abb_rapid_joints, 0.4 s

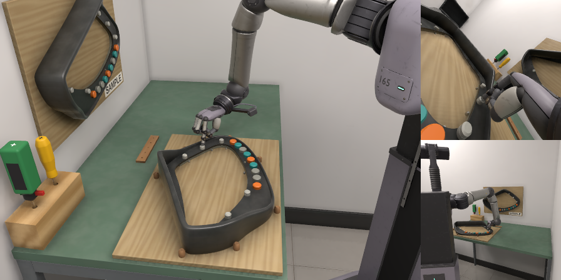R joints 112 47 -22 97 -79 69 15, 420 -355 51, 41 26 -88, 82 32 47, 0, tips 18 37 68, 15 39 104, 5 37 62, -8 34 56. Torso joints 807. Base. Camera 710 541 583, -29 -82 -49, -94 34 -1
MoveAbsJ [111.7,46.6,-22.0,96.7,-79.4,69.3,15.1], vmax, fine, tool0;
g_MoveTo 0.0;
Set_thumb [17.5,37.2,67.7];
Set_index [15.0,39.5,104.4];
Set_middle [5.0,36.8,62.3];
Set_ring [-8.0,33.8,56.0];
Set_torso [806.9];
Set_base [0.0,0.0,0.0];

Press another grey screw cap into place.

MoveAbsJ [109.9,47.5,-20.5,95.3,-79.8,69.1,15.0], vmax, fine, tool0;
Set_thumb [17.5,37.0,67.0];
Set_index [14.7,39.4,103.9];
Set_middle [5.0,36.1,62.4];
Set_ring [-8.3,33.1,55.7];
Set_base [0.2,0.0,0.0];
